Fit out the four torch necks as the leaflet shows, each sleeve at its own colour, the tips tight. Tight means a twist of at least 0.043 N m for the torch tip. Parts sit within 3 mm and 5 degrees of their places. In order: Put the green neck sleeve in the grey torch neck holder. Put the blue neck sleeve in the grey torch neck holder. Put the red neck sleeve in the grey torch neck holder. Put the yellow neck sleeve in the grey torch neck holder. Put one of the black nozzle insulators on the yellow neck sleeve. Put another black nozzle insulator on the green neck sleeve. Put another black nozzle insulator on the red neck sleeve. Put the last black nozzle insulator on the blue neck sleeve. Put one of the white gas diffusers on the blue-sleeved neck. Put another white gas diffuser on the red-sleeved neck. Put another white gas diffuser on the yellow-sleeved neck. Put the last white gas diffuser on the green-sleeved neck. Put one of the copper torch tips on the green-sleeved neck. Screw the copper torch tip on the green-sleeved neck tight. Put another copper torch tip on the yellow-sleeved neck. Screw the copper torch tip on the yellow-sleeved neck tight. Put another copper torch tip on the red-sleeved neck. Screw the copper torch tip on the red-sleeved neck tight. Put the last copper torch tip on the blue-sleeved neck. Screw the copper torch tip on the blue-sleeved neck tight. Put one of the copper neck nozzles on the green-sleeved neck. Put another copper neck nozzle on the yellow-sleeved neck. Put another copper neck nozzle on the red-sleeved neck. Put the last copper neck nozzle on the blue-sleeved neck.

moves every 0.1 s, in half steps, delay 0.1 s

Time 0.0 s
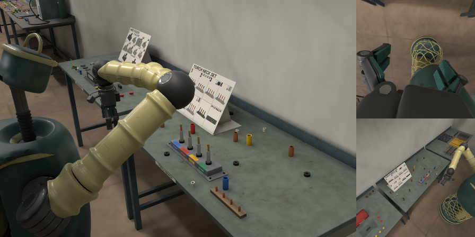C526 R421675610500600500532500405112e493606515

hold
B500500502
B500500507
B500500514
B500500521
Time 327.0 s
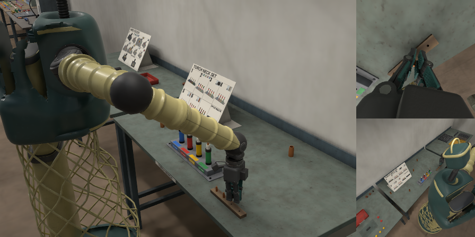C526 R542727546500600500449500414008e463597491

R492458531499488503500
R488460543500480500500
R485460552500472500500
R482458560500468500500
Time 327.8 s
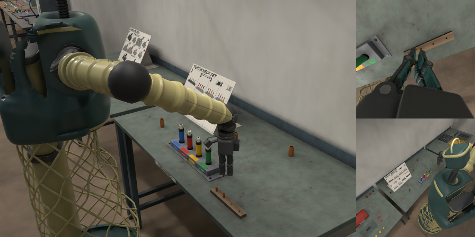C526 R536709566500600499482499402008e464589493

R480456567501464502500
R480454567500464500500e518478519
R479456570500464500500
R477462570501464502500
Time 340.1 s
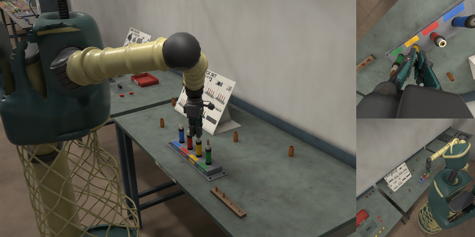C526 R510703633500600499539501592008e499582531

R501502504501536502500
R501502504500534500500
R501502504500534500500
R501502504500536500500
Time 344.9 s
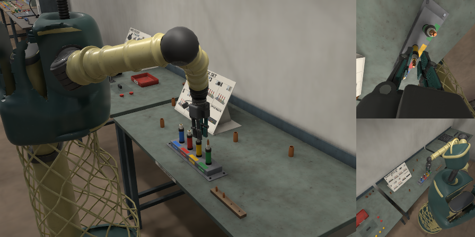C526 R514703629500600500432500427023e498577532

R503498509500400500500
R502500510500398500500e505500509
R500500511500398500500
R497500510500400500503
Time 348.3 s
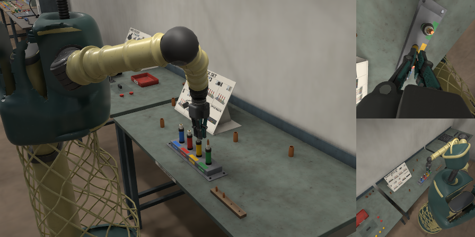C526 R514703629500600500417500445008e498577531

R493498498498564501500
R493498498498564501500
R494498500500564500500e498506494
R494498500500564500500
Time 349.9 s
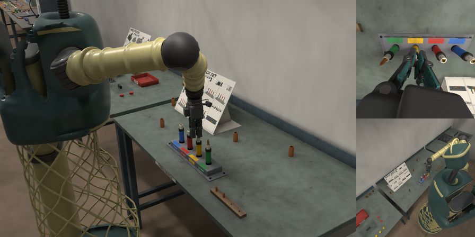C526 R510703631500600500483500599008e498581530

R500498506500564500500
R500498506500564500500e503508501
R502500506499564498500
R502500506499564498500
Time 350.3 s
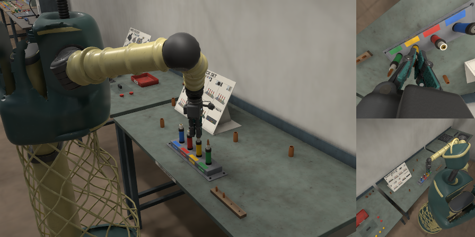C526 R510703632500600500532500595008e499582531

R502498506500564500500
R504498505500564500500
R503500503500562500500e500508500
R503500503500556500500
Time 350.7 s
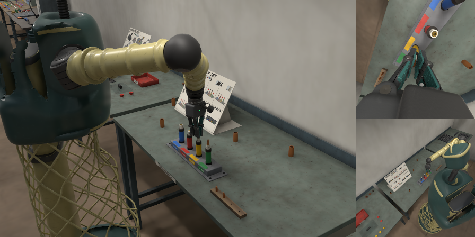C526 R511703634500600500574500568008e500583532

R503500501500546500500
R503500501500536500500
R501500502498526501500
R500500500
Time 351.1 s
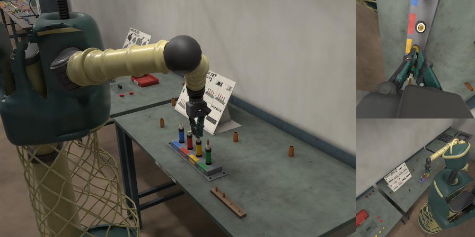C526 R511703634500600500593500537008e500584531

R500500500500502500500
hold
hold
R498500501500500500515
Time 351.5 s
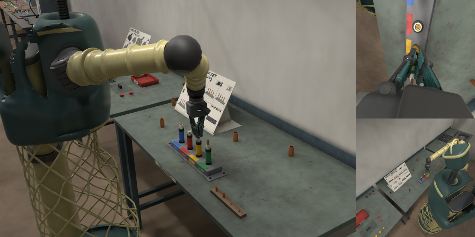C526 R512703634500600500595500532008e500584532

R498500501500500500513
hold
R500498500
R500498500500492500500
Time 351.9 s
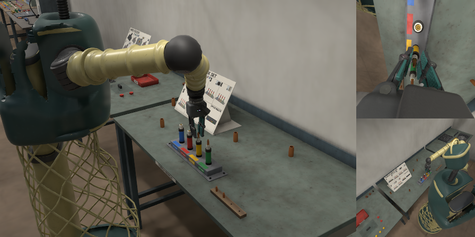C526 R511703634500600500595500532022e500584532

R498500501500474500500
R496500500500454500500e499502498
R493498498500434500500
R492498495500420500500
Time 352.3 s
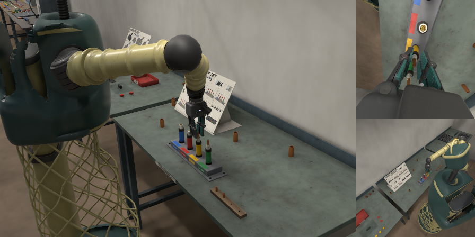C526 R511703634500600500587500550022e500584532

R493500494500410500500
R495500493500404500500e496496495
R497500491500402500500
R498500490500404500500
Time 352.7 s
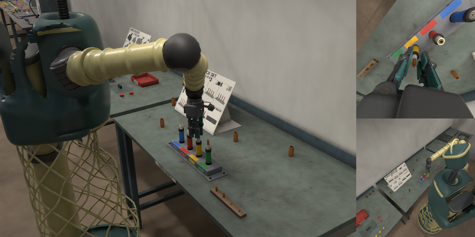C526 R510703633500600500537500593022e499582531

R499498492500404500500
R502498493500402500500e493496494
R504500492500402500500
R505500492501404502500
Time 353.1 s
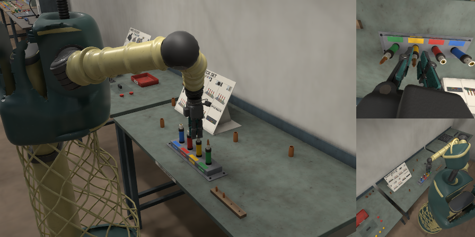C526 R510703630500600500463500593022e498580530

R506498493500404500500
R507500495500404500500e500496500
R508500497500402500500
R508500499500402500500
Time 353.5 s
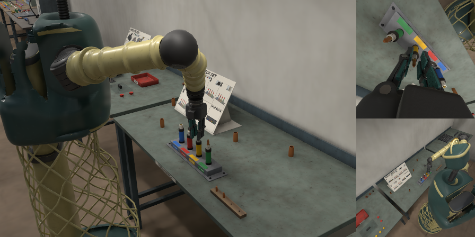C526 R511703629500600500410500544022e497579529

R509500501500404500500e502496506
R510498503500404500500
R510500503500404500500
R508500505500402500500e503498509
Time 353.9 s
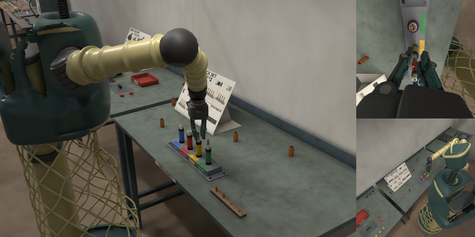C526 R513703628500600500404500471022e497578530

R507498508500402500500
R505498509500404500500
R503498509500402500500e506498511
R502500510500398500500
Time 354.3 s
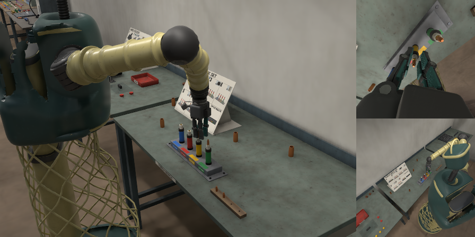C526 R515703630500600500450500413022e498576533

R500500511500398500500
R500500511500400500503
R497500510500406500500e505500509
R496500508500414500493
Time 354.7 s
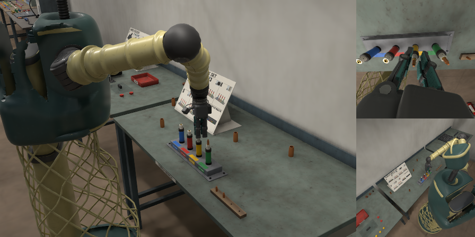C526 R515703632499600500526500403024e500576536

R496500506500434500500
R498500505500458500495
R497498503500474500500
R499498503500484500485
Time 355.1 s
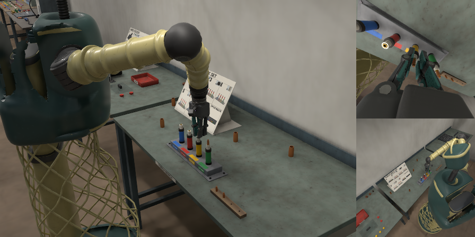C526 R515703633500600499569500428015e500575537

R498500501500492500500
hold
R500500500
hold
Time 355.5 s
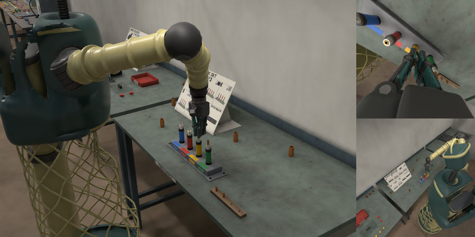C526 R514703633500600499575500434008e500575537

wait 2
R500500500500510500500
R502500499500520500500
R501500497500532500500
R503500497500542500500e497508492
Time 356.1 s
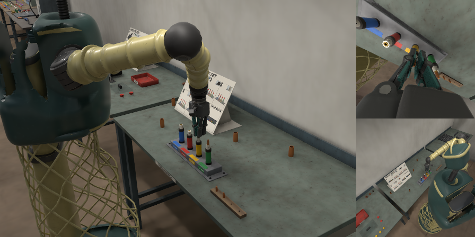C526 R515703633500600500570500428008e500575537

R503500497500552500500
R502500495500560500500
R502500495500562500500
R500500494499564498500
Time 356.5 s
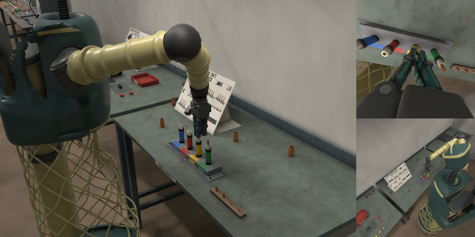C526 R515703632499600500537500407008e500576536

R500500494499564498500e497504492
R500500494498564501500
R500500494498564501500
R498500494500564500500
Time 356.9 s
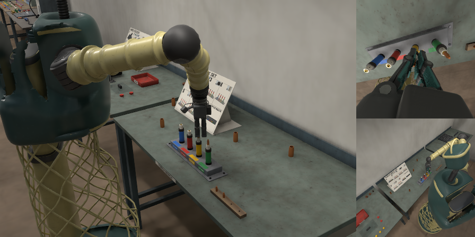C526 R515703631500600500488500401008e499576534

R498500494500564500500
R498500494500564500500e497506491
R496500495500564500500
R496500495498564501500
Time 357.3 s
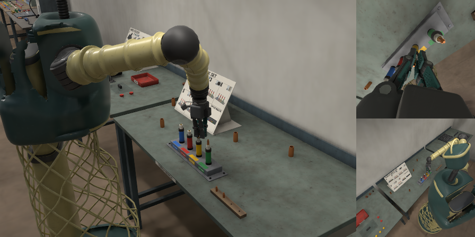C526 R515703630500600500442500418008e498577532

R494500496498564501500
R494500496500564500500
R494500496500564500500e495508493
R495500498498564501500
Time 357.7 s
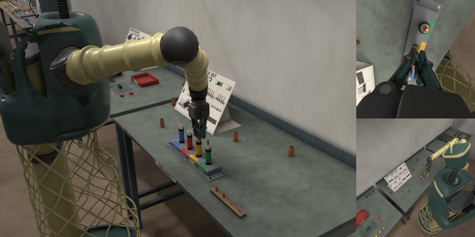C526 R514703629500600500410500456008e498577531

R493500498498564501500
R494500500498564501500
R494500500500564500500e499508496
R494500500500562500500
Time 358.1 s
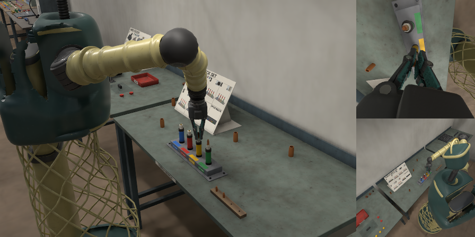C526 R512703629499600500400500504008e497578530

R494500500500564500500
R492500503498564501500
R492500503498564501500e502506499
R495500504500564500500
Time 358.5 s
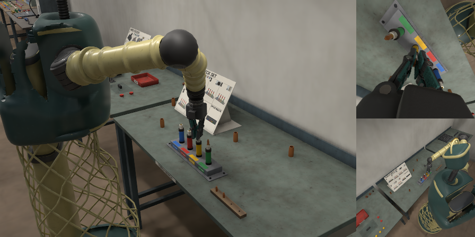C526 R511703629500600500414500551008e497579530

R495500504500564500500
R495500504500564500500
R496500506500564500500
R496500506500564500500e503508501
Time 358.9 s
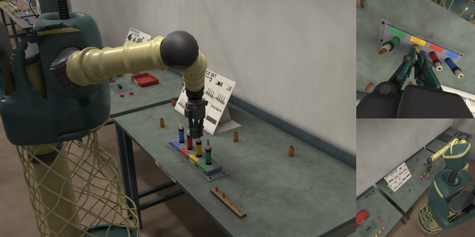C526 R510703630500600500449500586008e498580530

R498500505500564500500
R498500505500564500500
R498500507500564500500
R498500507500564500500
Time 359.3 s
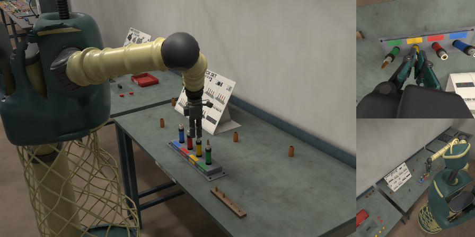C526 R510703631500600500496500600008e498581530

R500500506500564500500e504510500
R500500506500564500500
R502500506500564500500
R502500506500564500500
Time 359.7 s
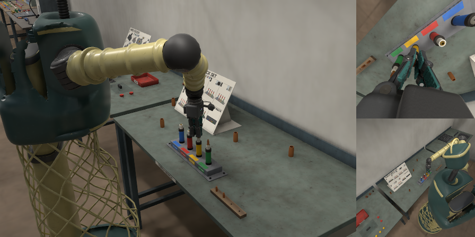C526 R510703633500600500544500590008e499582531

R502500506500564500500
R504500505500562500500
R503500503500556500500
R503500503500546500500e499510498
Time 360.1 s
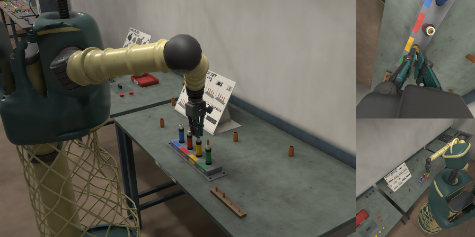C526 R511703634500600500581500559008e500583532

R503500501500534500500
R503500501500524500500
R501500502500514500500
hold
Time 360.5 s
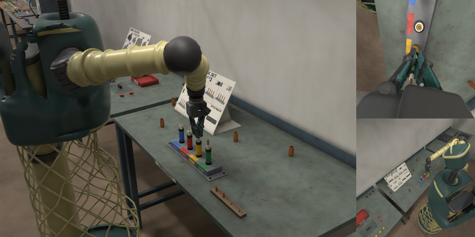C526 R512703634500600500594500534008e500584531

hold
R500500500500500500514
hold
hold
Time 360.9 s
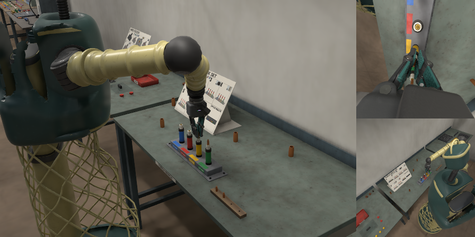C526 R512703634500600500595500531008e500584531

hold
R498500501500496500500
R498500501500482500500
R496498500500464500500
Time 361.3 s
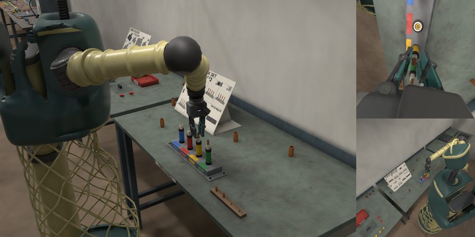C526 R512703634500600500595500533023e500584531

R495498498500444500500
R494500496500426500500
R492500496500412500500e497496497
R493500494500404500500
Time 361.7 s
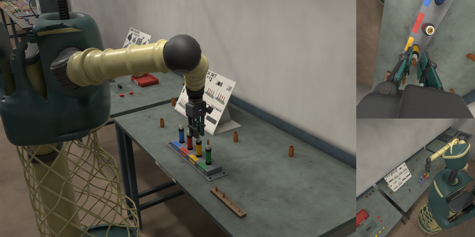C526 R511703633500600500574500568023e499583531

R495500491500402500500
R497500491500402500500
R499498492500402500500e496496495
R501500491500402500500
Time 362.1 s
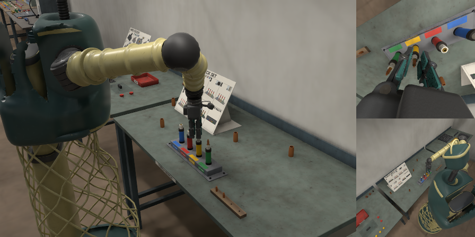C526 R509703632500600500508500600023e498581531

R504500492500402500500
R504500492498404501500e497494499
R506498493498404501500
R507500495500402500500
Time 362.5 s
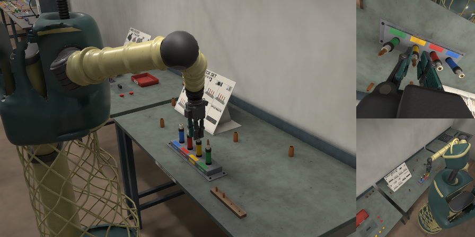C526 R510703630500600500438500578023e498580530

R508500497501402502500
R508498497501404502500e500498500
R509498501500404500500
R509500501500402500500
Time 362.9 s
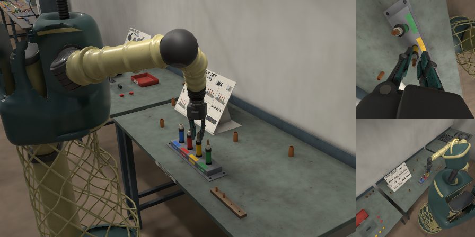C526 R512703628499600500401499515023e497578530

R510500503500402500500
R510498505500404500500e501500504
R507500506500404500500
R505500507500404500500
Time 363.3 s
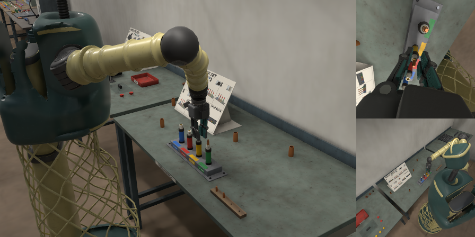C526 R514703629500600500418499443023e498577532

R505498509500402500500
R502500512500400500500
R500500513500398500500e505502509
R500500511501398502500
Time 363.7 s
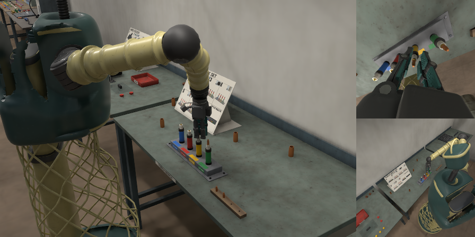C526 R515703631500600500479500402023e499576534

R496500508501402502503
R496500508500410500500
R497500510500426500493
R496500508500448500500
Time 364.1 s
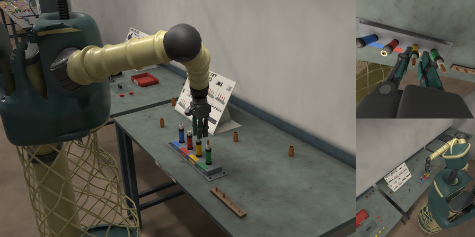C526 R515703632499600500551500414026e500576536

R497500503500468500496
R498500501500482500500
R500498500500490500485
hold
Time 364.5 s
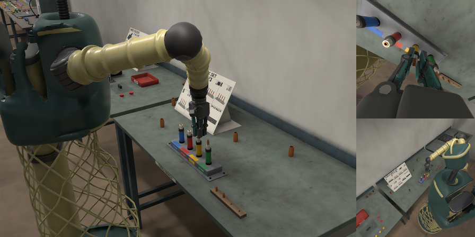C526 R514704633499600499573500432015e501575538

hold
hold
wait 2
R500498500500508500500
R502498499500520500500
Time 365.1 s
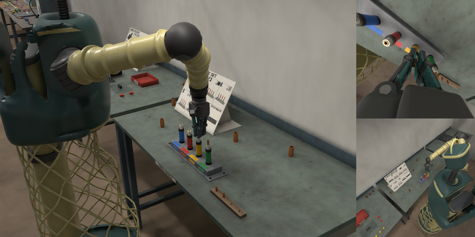C526 R514703633499600499575500433008e501575538

R502498499500532500500e497506492
R501498497499542498500
R502498495499552498500
R502498495500560500500
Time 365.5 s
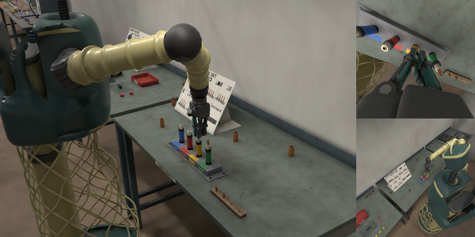C526 R515703633500600500557500418008e500576536

R502498495500562500500
R502498493500564500500
R500498494500564500500e497504491
R500498494498564501500
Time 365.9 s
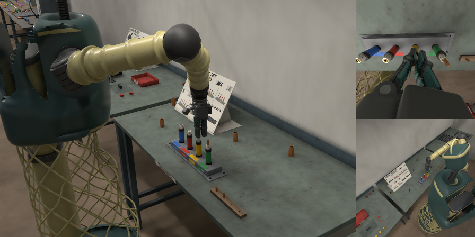C526 R515703632500600500513500401008e499576535

R500498494498564501500
R498498494500564500500
R498498494500564500500e494506489
R498498494498564501500
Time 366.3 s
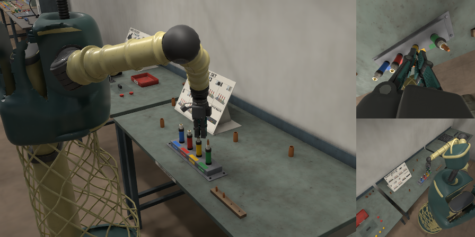C526 R515704630499600500464500407008e499576533

R496498495498564501500
R496498495499564498500
R494498496499564498500e497504491
R494498496498564501500
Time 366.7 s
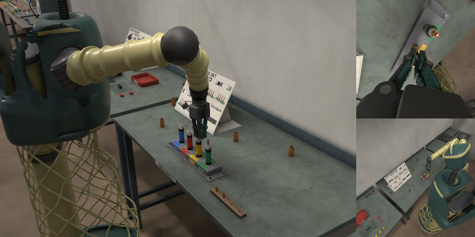C526 R514704629500600500424500435008e498577532

R494498496500564500500
R493498498500564500500
R493498498498564501500
R493498498500564500500
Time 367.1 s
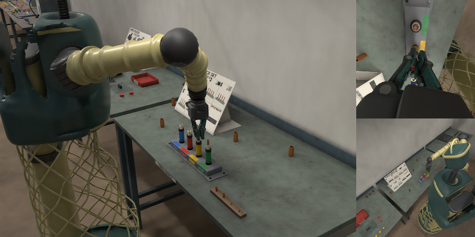C526 R513704629500600500402500479008e498578531

R494498500500564500500e497508491
R492498501500564500500
R492498501500564500500
R492498503501564502500
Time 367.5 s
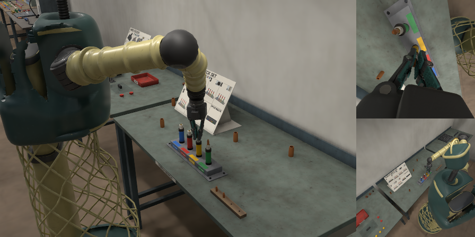C526 R511704629500600500404500528008e497579530

R492498503500564500500
R492498503500564500500
R495498504500564500500
R495498504498564501500e502508499
